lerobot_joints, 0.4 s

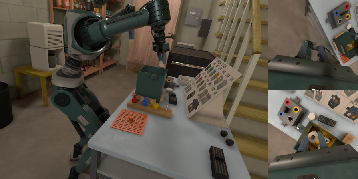R joints 117 33 -109 109 -88 69 61, 480 -90 231, 34 8 -94, 26 -97 1, 31. L joints 92 75 -58 122 -71 107 66, 350 300 316, 14 -14 -98, 23 -96 17, 39. Torso joints 342. Base. Camera 70 -1006 433, 25 89 -39, 97 -21 13
{"right_j1.pos": 116.8, "right_j2.pos": 32.9, "right_j3.pos": -108.9, "right_j4.pos": 109.2, "right_j5.pos": -87.9, "right_j6.pos": 69.2, "right_j7.pos": 60.6, "right_grip.pos": 28, "left_j1.pos": 92.4, "left_j2.pos": 74.9, "left_j3.pos": -57.9, "left_j4.pos": 121.9, "left_j5.pos": -71.2, "left_j6.pos": 106.7, "left_j7.pos": 65.8, "left_grip.pos": 36, "t1.pos": 341.7, "forward.pos": 0.0, "left.pos": 0.0, "turn_left.pos": 0.0}

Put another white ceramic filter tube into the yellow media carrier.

{"right_j1.pos": 115.6, "right_j2.pos": 32.4, "right_j3.pos": -109.2, "right_j4.pos": 109.6, "right_j5.pos": -89.1, "right_j6.pos": 68.0, "right_j7.pos": 61.5, "right_grip.pos": 23, "left_j1.pos": 92.4, "left_j2.pos": 75.0, "left_j3.pos": -57.9, "left_j4.pos": 121.9, "left_j5.pos": -71.2, "left_j6.pos": 106.7, "left_j7.pos": 65.8, "left_grip.pos": 36, "t1.pos": 341.7, "forward.pos": 0.0, "left.pos": 0.0, "turn_left.pos": 0.0}
